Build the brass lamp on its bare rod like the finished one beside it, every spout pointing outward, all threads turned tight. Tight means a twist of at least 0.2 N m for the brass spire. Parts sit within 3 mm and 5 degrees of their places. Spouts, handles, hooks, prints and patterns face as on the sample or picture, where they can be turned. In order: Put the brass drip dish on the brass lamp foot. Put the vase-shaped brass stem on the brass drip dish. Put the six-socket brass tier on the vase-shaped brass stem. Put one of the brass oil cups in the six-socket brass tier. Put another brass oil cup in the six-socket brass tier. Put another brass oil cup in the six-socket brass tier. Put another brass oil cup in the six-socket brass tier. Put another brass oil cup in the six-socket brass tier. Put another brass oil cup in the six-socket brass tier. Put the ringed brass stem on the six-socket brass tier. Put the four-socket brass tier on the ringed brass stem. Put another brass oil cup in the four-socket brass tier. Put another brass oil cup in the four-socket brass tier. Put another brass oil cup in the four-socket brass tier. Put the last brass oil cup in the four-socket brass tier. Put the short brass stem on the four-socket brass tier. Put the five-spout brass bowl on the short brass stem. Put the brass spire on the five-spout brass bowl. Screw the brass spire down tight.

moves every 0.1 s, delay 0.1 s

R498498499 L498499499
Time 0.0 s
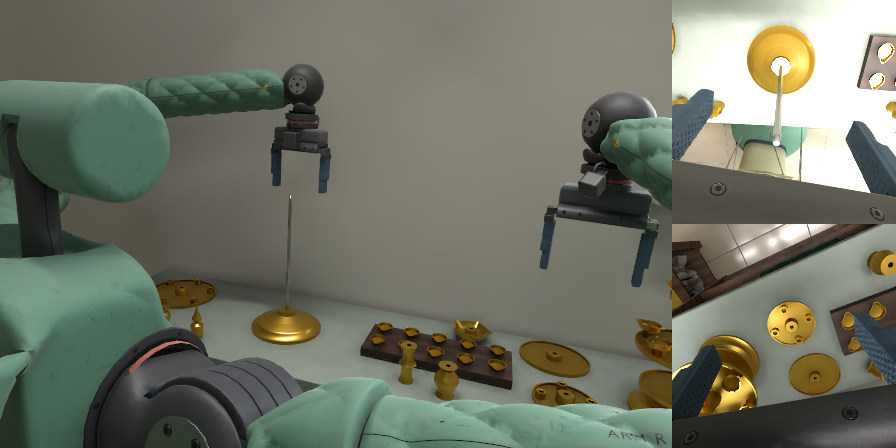C513 R599551413500600500411500546110e604541296 L483541502500600500589500454110e359506516

R498496499 L498497499
R499492500e500491503 L499492500e505496502
R499486500e500484503 L499486500e505489502
R498480499e500479503 L498480499e505483502
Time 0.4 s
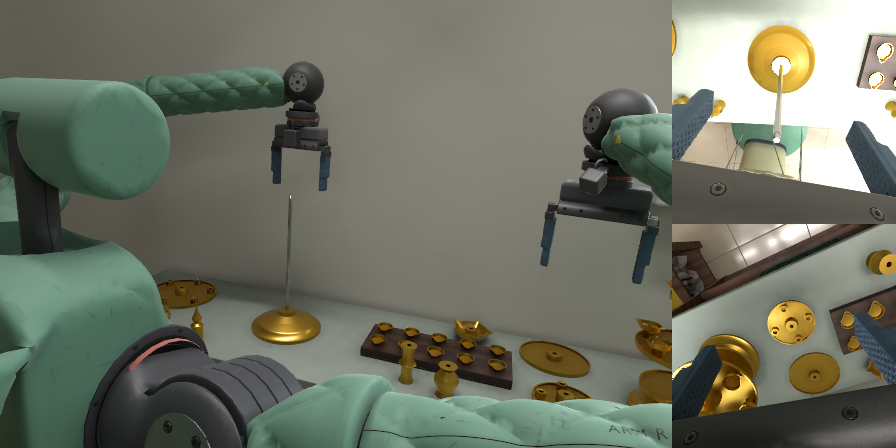C513 R599549413500600500411500546110e604538296 L483538502500600500589500454110e359503516

R498474499e500476503 L498475499e505481502
R498473499e500474504 L498474499e506480501
R499476500e500475504 L499476499e506481502
R499477500e500476503 L499477500e505481502
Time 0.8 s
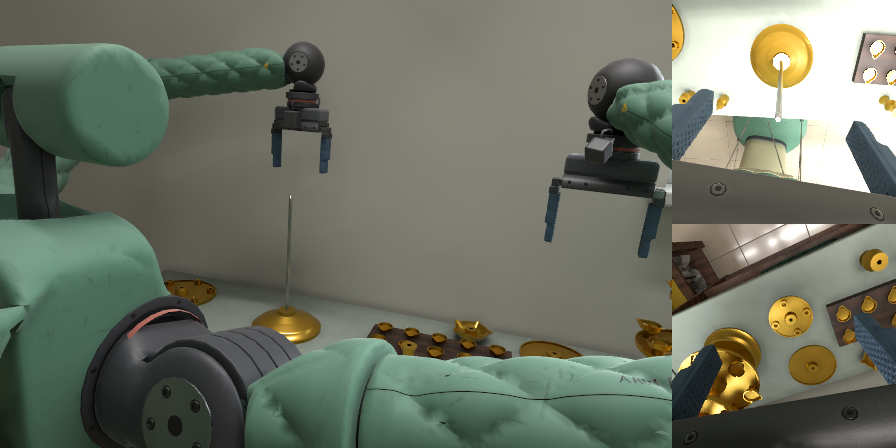C513 R599538413500600500411500546110e604529296 L483528502500600500589500454110e359494515

R499478500e500476503 L499478500e505481502
R498478499e500478503 L498479499e505482502
R498479499e501478503 L498480499e505483502
R498478499e500477503 L498479499e505482502
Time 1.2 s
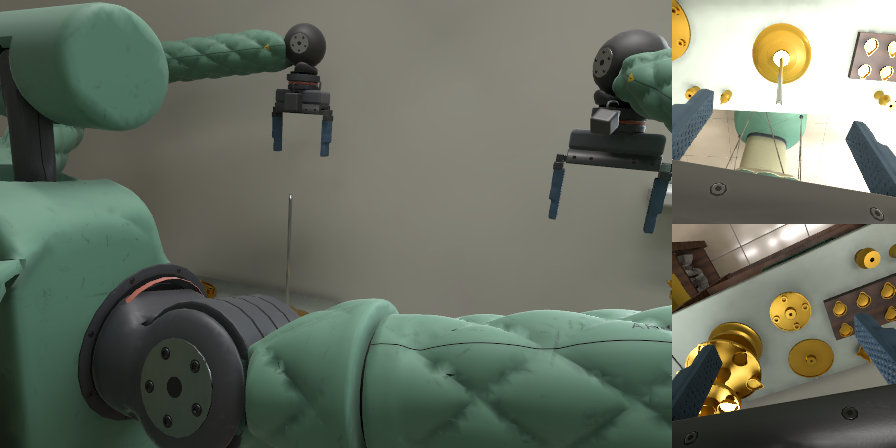C513 R599530413500600500411500546110e604520296 L483519502500600500589500454110e359485515

R498478499e500477503 L498478499e505482502
R498478499e500477503 L498478500e505482502
R498479500e501478503 L498479500e505482502
R499478500e501477504 L499479499e506482502
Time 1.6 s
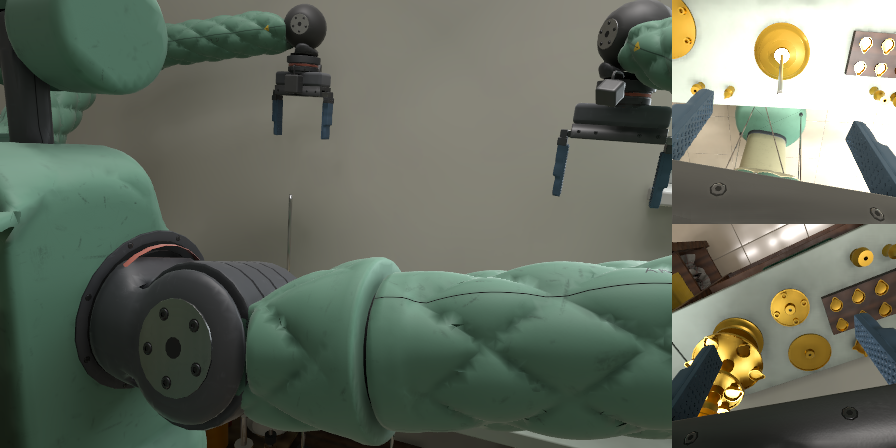C513 R599521413500600500411500546110e604512296 L483510502500600500589500454110e359477515

R499478499e500477503 L499479499e506482502
R498480499e500478503 L498480499e505483502
R498480499e500477503 L498480499e505482502
R498482500e501478503 L498483499e505483503
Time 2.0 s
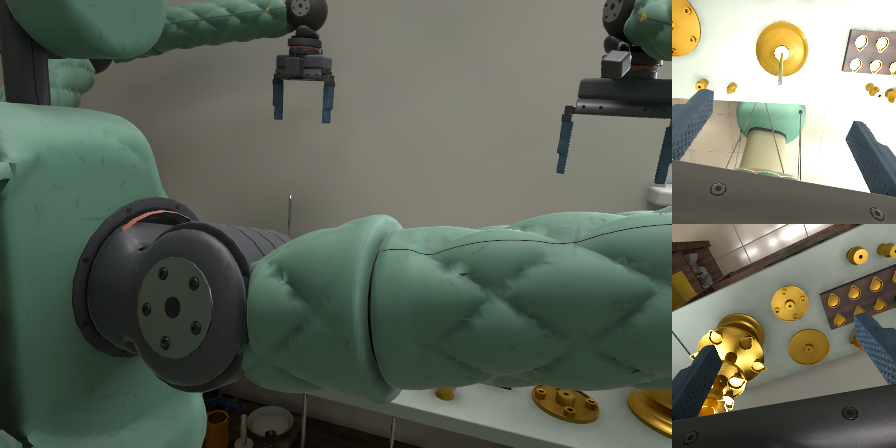C513 R599513413500600500411500546110e604503296 L483502502500600500589500454110e359468515

R498487499e501483502 L498488500e505487503
hold
hold
hold
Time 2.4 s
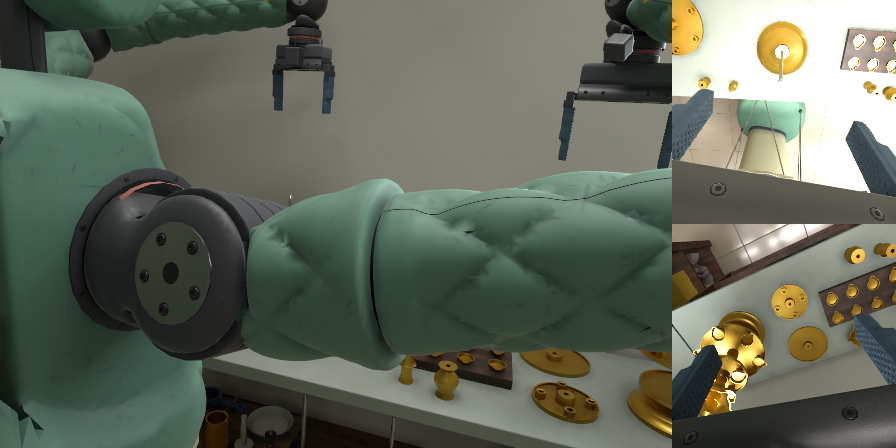C513 R599510413500600500411500546110e604500295 L483499502500600500589500454110e359465516

hold
hold
B500501500
B498506497
R498498500 B495515491
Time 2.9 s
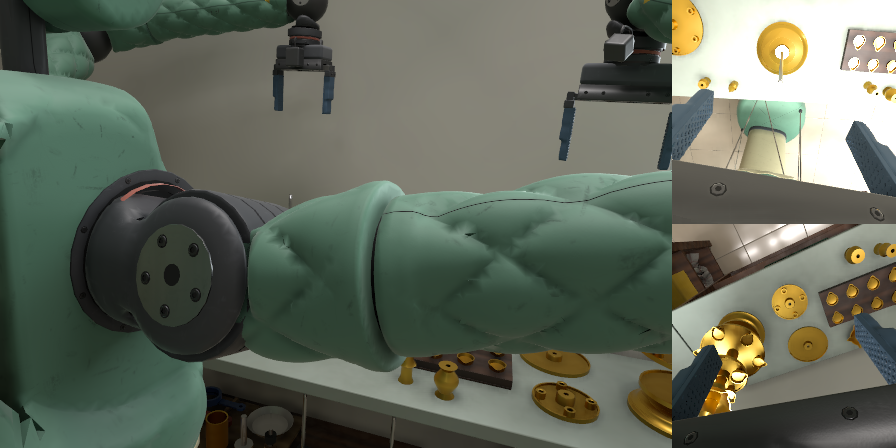C513 R599510413500600500411500546110e603500295 L483499502500600500589500454110e358464516

B491525485
B488534480
B485543475
B483550470
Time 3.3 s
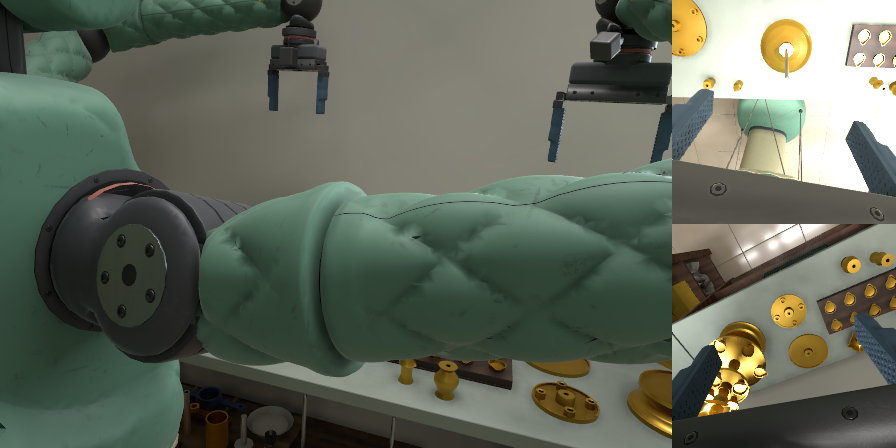C513 R589510406500600500414500551110e585499287 L477499501500600500586500449110e352465521

B481558466
B480562463
B480563463
B479566461
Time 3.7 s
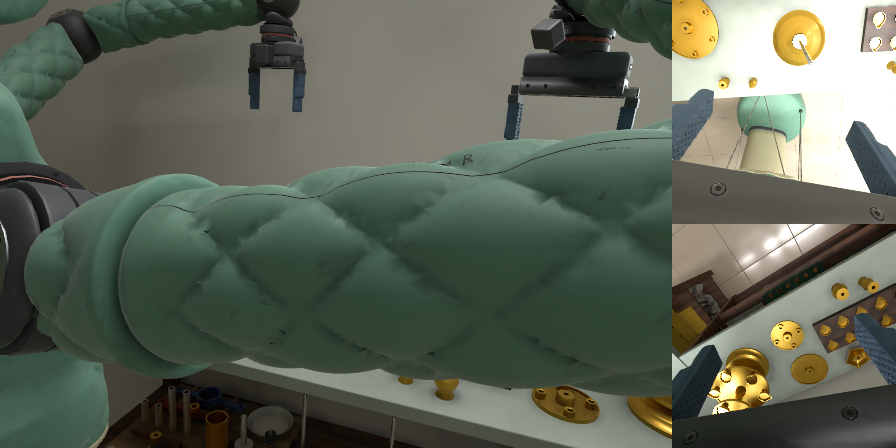C513 R568510393500600500420500559110e550499275 L466499499500600500581500441110e344465533

B479564462
L499499499 B479562464
B480559466
B483553469
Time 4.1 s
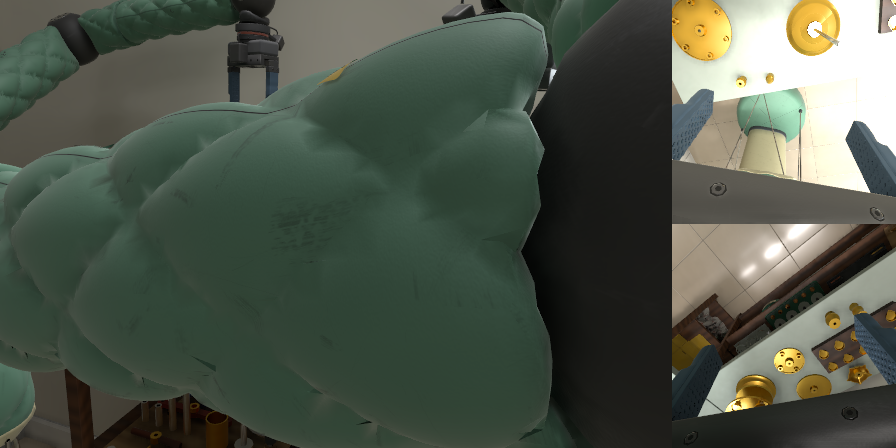C513 R543510382500600500427500568110e513500266 L454499498500600500573500432110e337464545

B485544474
B487537478
B491527484
B495517490
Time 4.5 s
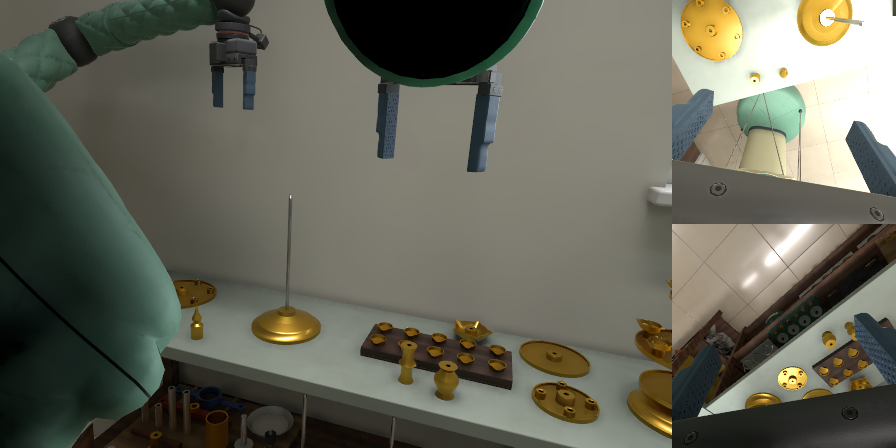C513 R526510376500600500432500573110e490500263 L445499499500600500568500427110e334464553

hold
hold
hold
hold
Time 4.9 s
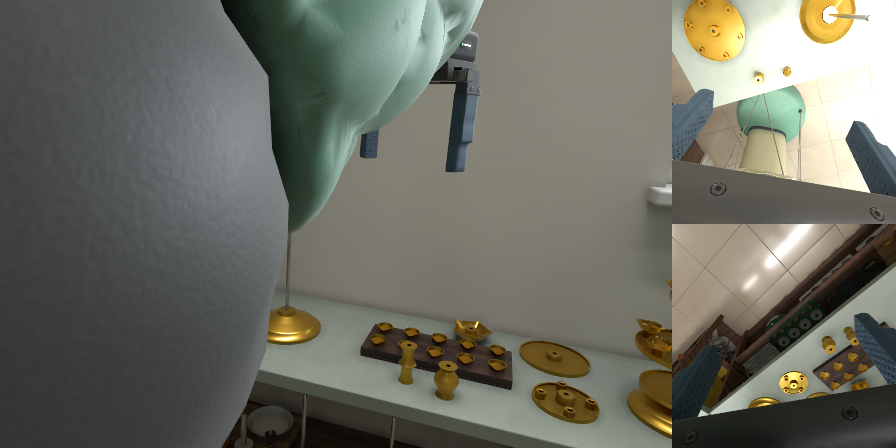C513 R524510375500600500433500574110e487500263 L445499499499600500567500426110e333464554

hold
hold
hold
hold
